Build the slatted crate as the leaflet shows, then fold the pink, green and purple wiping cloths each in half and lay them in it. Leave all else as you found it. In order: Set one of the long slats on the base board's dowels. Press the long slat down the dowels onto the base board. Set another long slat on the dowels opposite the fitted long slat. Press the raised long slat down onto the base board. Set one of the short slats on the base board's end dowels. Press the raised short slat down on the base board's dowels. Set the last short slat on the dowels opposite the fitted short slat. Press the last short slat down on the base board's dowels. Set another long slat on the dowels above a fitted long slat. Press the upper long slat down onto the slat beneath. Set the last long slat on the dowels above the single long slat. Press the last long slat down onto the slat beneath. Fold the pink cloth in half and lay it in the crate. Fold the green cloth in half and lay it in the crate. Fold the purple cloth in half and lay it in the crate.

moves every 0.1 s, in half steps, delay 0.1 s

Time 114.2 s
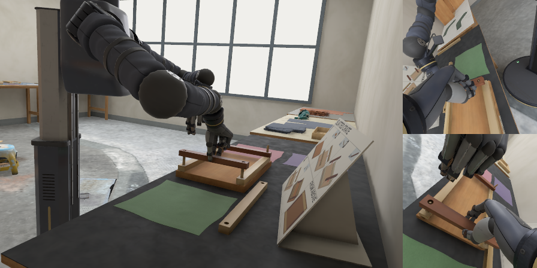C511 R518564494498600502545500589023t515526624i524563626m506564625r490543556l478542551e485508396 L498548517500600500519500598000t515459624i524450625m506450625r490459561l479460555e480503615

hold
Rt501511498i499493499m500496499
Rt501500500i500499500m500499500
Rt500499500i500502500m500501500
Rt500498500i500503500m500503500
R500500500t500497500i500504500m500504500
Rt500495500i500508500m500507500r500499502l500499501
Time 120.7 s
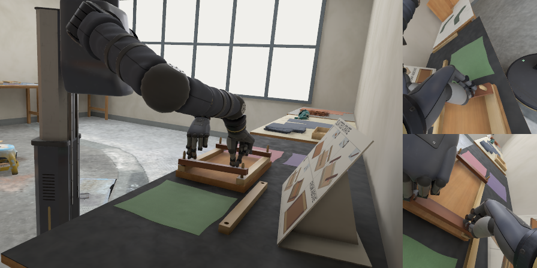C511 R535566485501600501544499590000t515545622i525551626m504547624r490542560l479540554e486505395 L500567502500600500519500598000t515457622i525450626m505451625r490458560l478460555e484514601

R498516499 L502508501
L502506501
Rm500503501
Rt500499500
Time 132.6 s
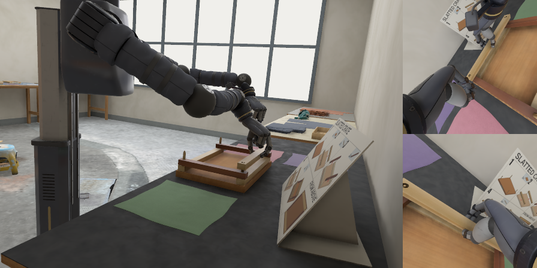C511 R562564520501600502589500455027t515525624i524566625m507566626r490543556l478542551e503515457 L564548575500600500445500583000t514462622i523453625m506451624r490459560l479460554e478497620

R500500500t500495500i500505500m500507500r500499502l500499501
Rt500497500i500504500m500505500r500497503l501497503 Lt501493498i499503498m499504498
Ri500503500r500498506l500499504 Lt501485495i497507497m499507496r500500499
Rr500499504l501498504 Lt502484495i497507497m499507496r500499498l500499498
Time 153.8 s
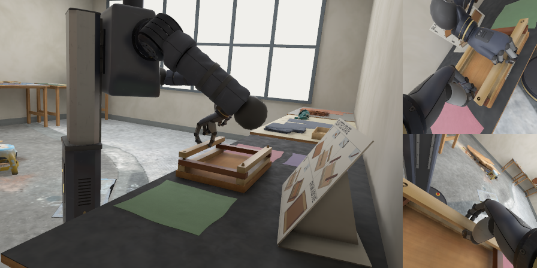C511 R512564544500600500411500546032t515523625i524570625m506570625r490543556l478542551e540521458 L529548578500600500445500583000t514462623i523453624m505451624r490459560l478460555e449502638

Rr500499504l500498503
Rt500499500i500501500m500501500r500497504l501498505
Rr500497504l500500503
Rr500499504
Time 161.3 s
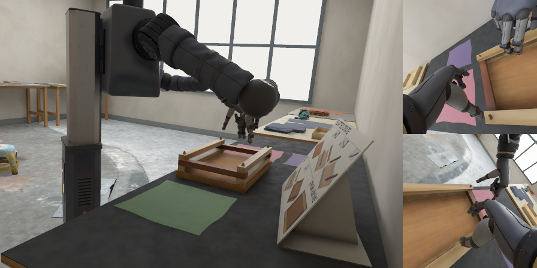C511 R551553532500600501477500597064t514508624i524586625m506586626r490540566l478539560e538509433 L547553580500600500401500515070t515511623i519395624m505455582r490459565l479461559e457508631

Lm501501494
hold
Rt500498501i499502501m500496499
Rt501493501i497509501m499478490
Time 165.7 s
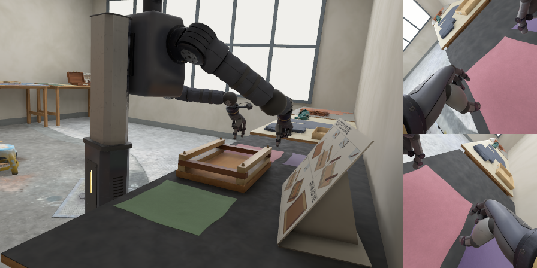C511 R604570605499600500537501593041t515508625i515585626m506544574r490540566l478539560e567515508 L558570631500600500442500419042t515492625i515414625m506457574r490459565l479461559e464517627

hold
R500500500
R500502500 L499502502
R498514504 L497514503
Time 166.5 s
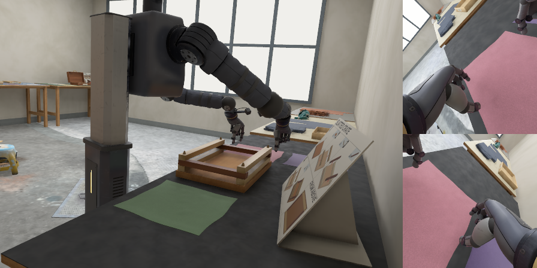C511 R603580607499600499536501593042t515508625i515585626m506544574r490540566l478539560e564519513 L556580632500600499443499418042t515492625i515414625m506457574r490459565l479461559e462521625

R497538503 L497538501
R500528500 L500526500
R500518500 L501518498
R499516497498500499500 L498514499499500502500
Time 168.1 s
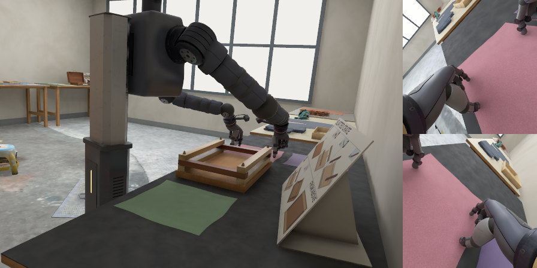C511 R603585608500600500536500593042t515507624i515584625m506544574r490540566l478539560e562520515 L556585632500600500443500418040t514491625i515415626m506457572r490459563l479461557e462523623

Rm500500497l501500497 Li501511499m500500497
Ri501489499m500500497r500500497 Lt501490499i501511499m500500497r500500497l500500498
Rt501512499i501490499m500500497r500500497l501500497 Lt501491499i501513499m500500497r500499497l500500498
Rt501513499i501490499m500500497r500500497 Lt501491499i501512499m500500497l500500498
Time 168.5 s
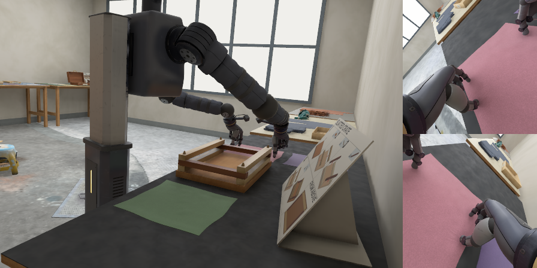C511 R602585608500600500536500593037t515510625i515580625m506544571r490540563l479539557e562520515 L556585632500600500443500418032t515485624i515418625m507456568r490460560l479460554e462523623

Rt501513499i501492500m500500497r500500497l500500498 Lt501490499i501512499m500500497r500499498l500499498
Rt501513499m500500497r500500497l500500498 Lt501492499i501513499m500500497r500499498
Rt501515499i501490499m500500497l500500498 Lt501492499i501515498m500499498l500499499
Rt501519497i501484497m500500497r500501498l500501498 Lt501487498i502520497r499499499l500499499
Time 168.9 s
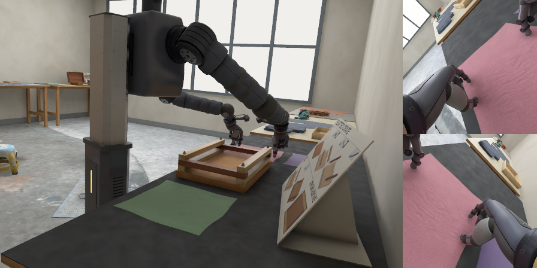C511 R603585608500600500536500593028t515516624i516574625m506544567r490540560l479539554e562520515 L556585633500600500443500418024t515478623i515421625m507456564r490458557l479460552e462523623

R502516496497500501500t501520496i501482496r500501498l500501498 L496514498499500502500t501488497i502521496m500499499
R501514498t501520496i501486497m500501498 Lt500488497i502519496
Rt501518496i501491498r499501499l500501499 Lt500491498i502514497r500499499
Rt501515497i501494499m500501499 Lt500492499i501508499
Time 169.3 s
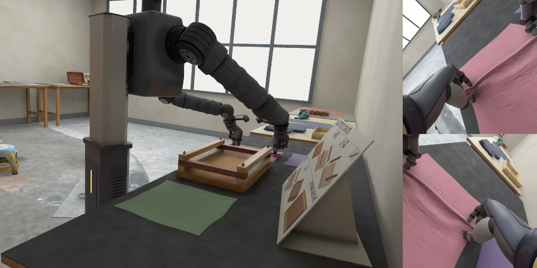C511 R602585607499600498536502593008t515528623i517558622m506544564r491541557l479540552e562520515 L556586632501600500443501418003t516466621i516439622m507455563r490458556l478459551e462523623

Rt501514497i500495499r499501499l500501499 L500508504t501492499i501506499
Rt501513497i500495499r500502499 Lt501492499i501506499
Rt501514496i501494498 Lt501491498i501508498
Rt501515496i501493498 Lt501490497
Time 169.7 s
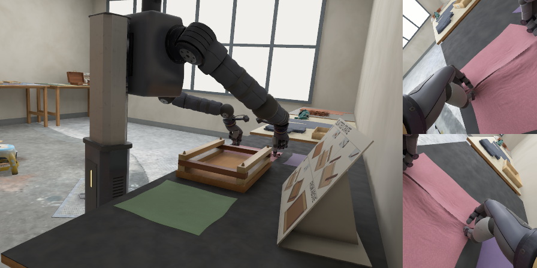C511 R602585607499600498536502593002t515533623i517553622m506545563r490542556l478542551e562520515 L555585632500600500443500418000t516463622i517444622m507455563r490457556l478459551e462523623

R503512503 Lt501489497i501509497
Ri501493498 Li501510497
Rt501516495i501492497 Lt501488497
Lt501488496i501511496
Lt501487496i502511496
Li502512496
Ri501492497
Lt501486495
R503506503 L499504506i502512495
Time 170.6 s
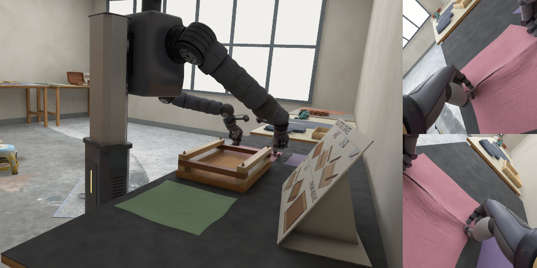C511 R602585607499600499536501593000t515534623i517552622m506545563r490543556l478542551e562520515 L556585632501600500443500418000t516462623i517445624m507455563r490457556l478459551e462523623

R504496502i502491497 L498496505e500492511
R504488500t501515495e510490492 L499486506t501486495i502512495
R503482497 L498476504
R502468496t501513496i501489496 L497466501
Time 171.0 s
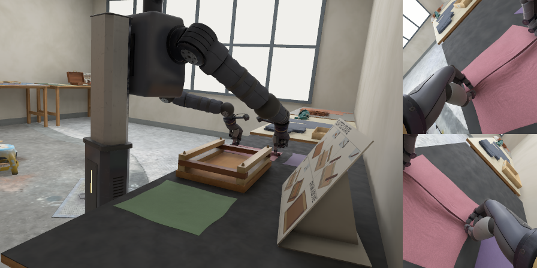C511 R603583608499600498536502593000t516538622i518553623m506545563r490543556l478542551e564519514 L555582633500600500443500418000t516461623i517446624m507455563r490457556l478459551e462521625

R501456498 L496458500
R503440497i501488495 L498444499
R503428499t502514495 L499430502499500502500
R503422499 L498422504
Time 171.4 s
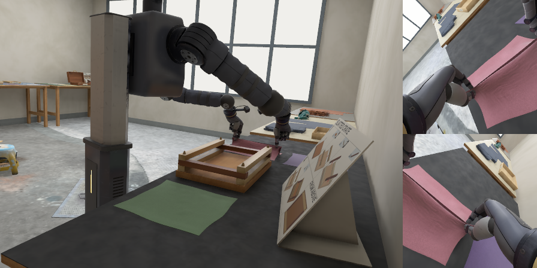C511 R603570607499600499536501593000t515539623i517553624m506545563r490543556l478542551e567515511 L555570633500600500443500418000t516461623i517446624m507455563r490457556l478459551e461518629

R503418499 L497420501
R501418498500500500500 L497420501e505464522
R503418497 L497420501
R503420497i502487495 L497420501
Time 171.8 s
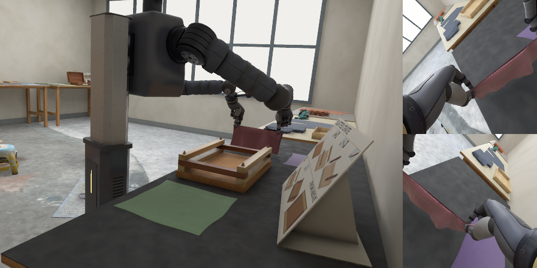C511 R603555607499600499536501593000t515539623i517553624m506545563r490543556l478542551e570511510 L555554633500600500443500418000t516461623i517446624m507455563r490457556l478459551e462513632

R503422499500500500500 L499424502
R503438499e513470499 L499440502
R503458499t502515495 L498460499
R503478497 L500480500
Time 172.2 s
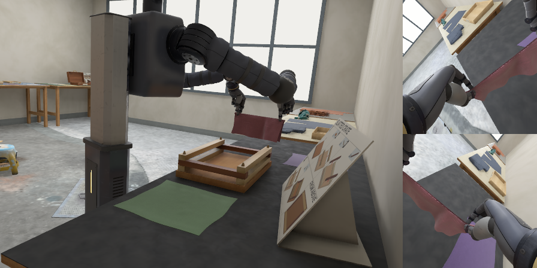C511 R603539607499600499536501593000t515538623i517553624m506545563r490543556l478542551e573503509 L555538633499600500443499418000t516461623i517446624m507455563r490457556l478459551e464505635

L499496502
Rt502515494i503486494 L499502502
hold
hold
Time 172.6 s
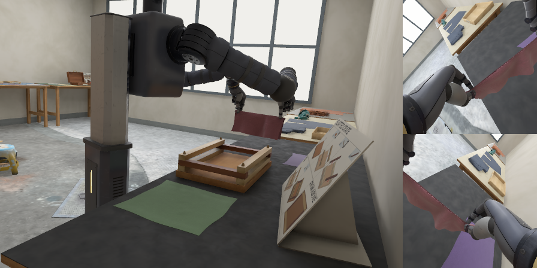C511 R603538607499600499536501593000t516539623i518553624m506545563r490543556l478542551e573503509 L555538633499600499443499418000t516461623i517446624m507455563r490457556l478459551e464505635

R495490498 L493492501
R485478495 L483480499
R459476488500504500500 L460476497500504500500
R433478483500506500500 L436480495498506499500
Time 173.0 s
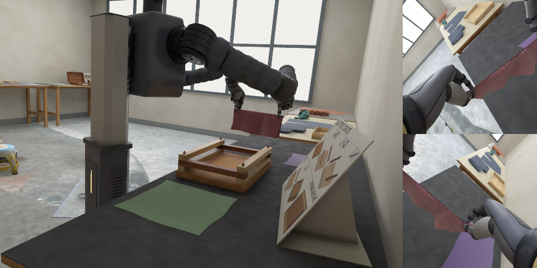C511 R599534606499600499537501593000t517539623i519553624m506545563r490543556l478542551e574503507 L551534632499600500442499419000t516461623i517446624m507455563r490457556l478459551e461505637

R419480481500508500500 L424482494500506500500e439502532
R417478480500508500500 L422482493500506500500e440498530
R420480479498506499500 L424482494499508502500
R421482480497506501500 L426482493499508502500
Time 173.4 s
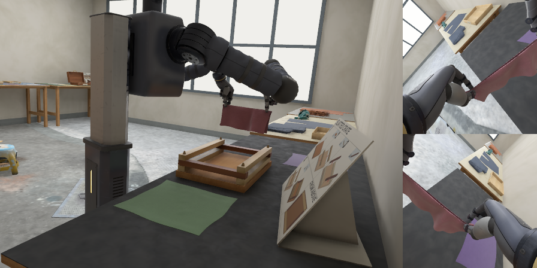C511 R583530603500600500541500591000t517539623i519553624m506545563r490543556l478542551e574504504 L536530631500600500439500421000t516461623i517446624m507455563r490457556l478459551e451505642

R421482480499508502500 L426480493499506502500
R419480481500508500500 L424482494499506502500
R417480480498506499500 L424480494499508502500
R421482482497506501500 L428482494499508502500
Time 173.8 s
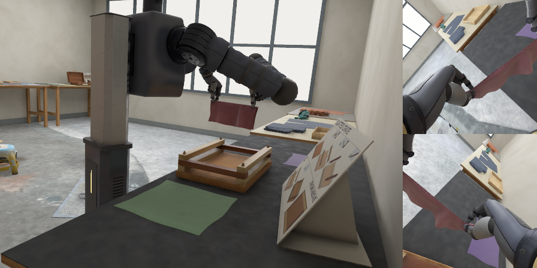C511 R565526599500600500546500589000t517539623i519553624m506545563r490543556l478542551e574505503 L520526630500600500434500425000t516461623i517446624m507455563r490457556l478459551e438505647

R440486486499506502500 L445486495
R462490492500504500500 L464492497499502502500
R483496494 L483496499499502502500
hold
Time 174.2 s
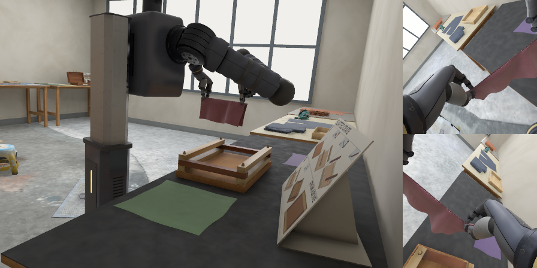C511 R553523597500600500549500587000t517539623i519553624m506545563r490543556l478542551e573506507 L509523629499600499432499427000t516461623i517446624m507455563r490457556l478459551e427504650

R501500498
L499502502500500500500
L499500502
hold
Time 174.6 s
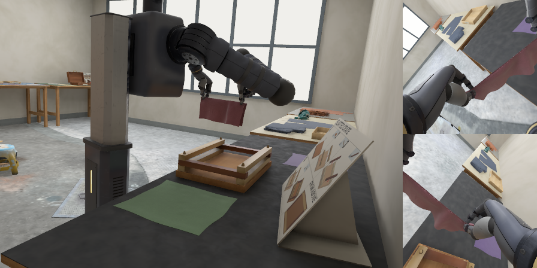C511 R553523597500600500549500587000t517539623i519553624m506545563r490543556l478542551e573506507 L509523629499600499432499427000t516461623i517446624m507455563r490457556l478459551e427504650

B500500497
B500500491
B500500483
B500500476
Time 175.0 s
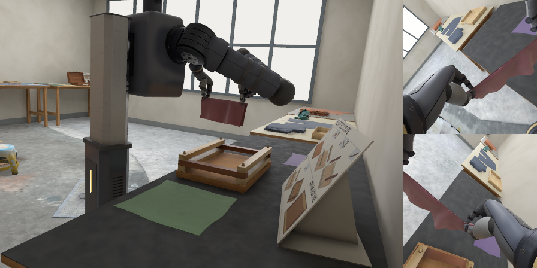C511 R554523595500600500551501586000t517539623i519553624m506545563r490543556l478542551e572506506 L511523628499600499430499428000t516461623i517446624m507455563r490457556l478459551e428504650

L503502499 B500500470
B500500464
R503500497 B500500457
L503500499 B500500452
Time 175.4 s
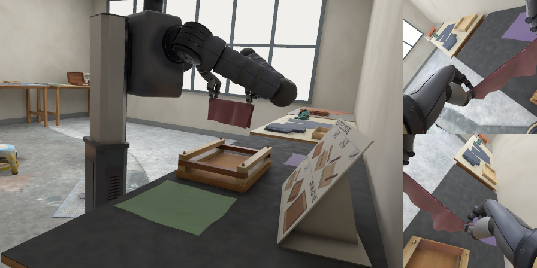C511 R563523581500600500560501580000t517539623i519553624m506545563r490543556l478542551e570506490 L523523620499600499422499437000t516461623i517446624m507455563r490457556l478459551e445504651

B500500447
Li502513495 B500500441
B500500436
B500500432
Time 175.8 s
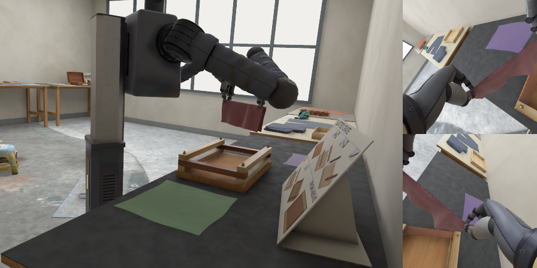C511 R572523559499600500574501568000t517539623i519553624m506545563r490543556l478542551e562506468 L540523604499600500412499452000t516461623i516446624m507455563r490457556l478459551e469504649

B500500429
Lt500486495 B500500426
R499500497 B500500423
B499500421
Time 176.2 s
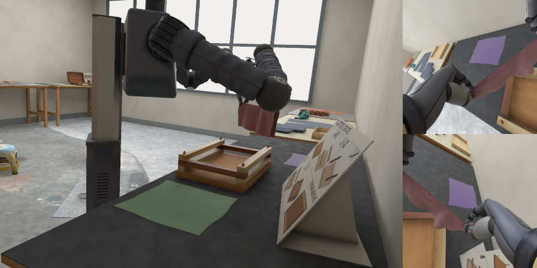C511 R577523530499600500587501549000t516539623i519553624m506545563r490543556l478542551e547506443 L556523581499600500404499473000t516461623i516446624m507455563r490457556l478459551e497504641

Lt500485495 B499500419
R499500497t501515494 B500500418
B500500417
Li503514494 B500500417
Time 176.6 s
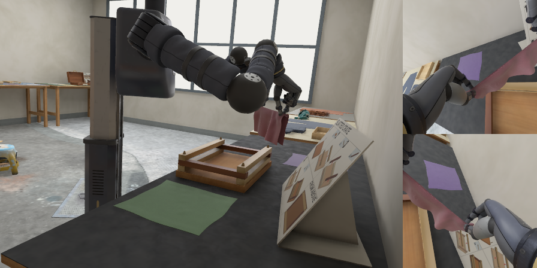C511 R575523501499600500596501529000t516539623i519553624m506545563r490543556l478542551e530506426 L566523555499600500400499495000t517461623i516445624m507455563r490457556l478459551e519504629

Li503515494 B500500418
B500500420
Lt500485494 B500500422
L500500500 B500500424
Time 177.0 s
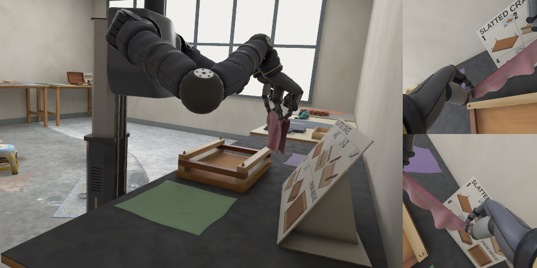C511 R565523465499600500600501501000t516539623i519553624m506545563r490543556l478542551e497506404 L571523520499600501403499523000t518461623i518445624m507455563r490457556l478459551e548504601

B500500427
B500500431
R500500500 B500500436
B500500440
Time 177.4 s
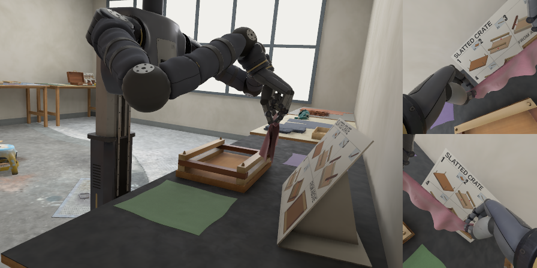C511 R552523443499600500598501482000t516539623i519553624m506545563r490543556l478542551e476506397 L569523496499600501409499541000t518461623i518445624m507455563r490457556l478459551e560504583

B500500445
B500500450
B500500456
B500500462
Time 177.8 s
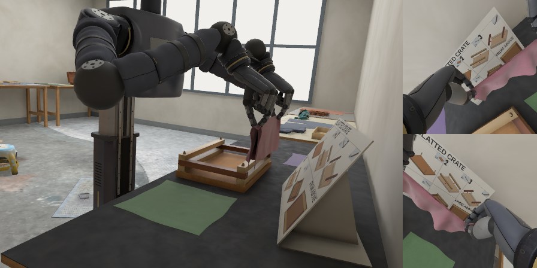C511 R536523425500600500593501464000t516539623i519553624m506545563r490543556l478542551e450506394 L562523474499600501418499557000t518461623i518445624m507455563r490457556l478459551e571504558

L502500501 B500500468
R501498503 B499500475
B499500482
L501500503 B500500489
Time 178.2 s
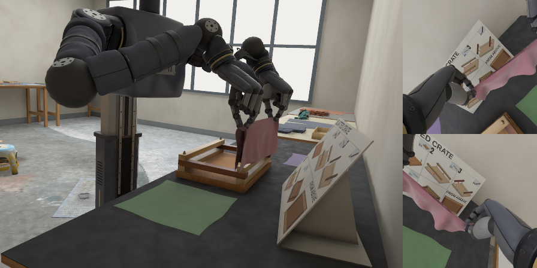C511 R528523419500600500590501457000t516539623i519553624m506545563r490543556l478542551e440506394 L558523465499600501423499563000t518461623i518445624m507455563r490457556l478459551e573504548

R502500501 B500500495
L502502501 B495500501
B485500507
B474499513
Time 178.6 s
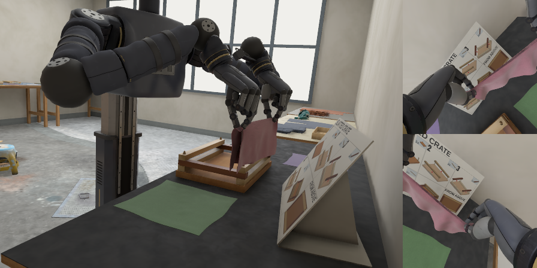C511 R527524420499600501590501457000t516539623i519553624m506545563r490543556l478542551e438506396 L557524466499600501423498564000t518461623i518445624m507455563r490457556l478459551e571504550

B463499517
B453499519
B446499522
R497498501 L497498503 B441498526
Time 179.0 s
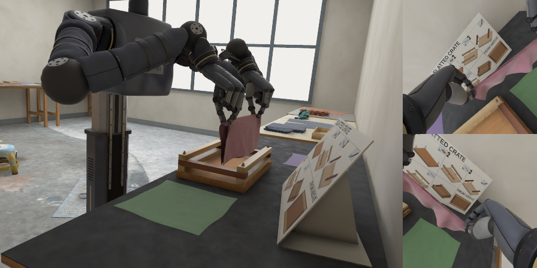C511 R519523436499600500592501461000t516539623i519553624m506545563r490543556l478542551e434506404 L546523484499600501420499559000t518461623i518445624m507455563r490457556l478459551e559504564

B438498528
B436498528
B437498527
B440498526
